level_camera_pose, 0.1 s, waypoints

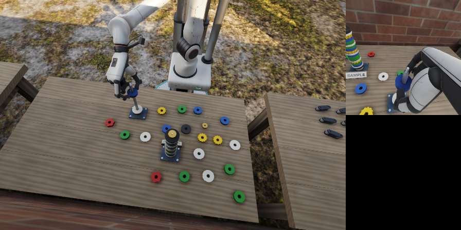R -170 655 486, 36 90 -24, -55 0 -84, 28, tips 23 33 157, 23 100 159, 9 64 89, -14 60 79, -31 59 73. Base. Camera 853, 3 87 49, 100 -4 0
R458664372536590476445500416028t500500500i500500500m500500500r500500500l500500500 B500500500

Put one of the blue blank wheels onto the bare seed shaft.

R458684372535590476445499417012t501508498i501493499r500500499l501500500
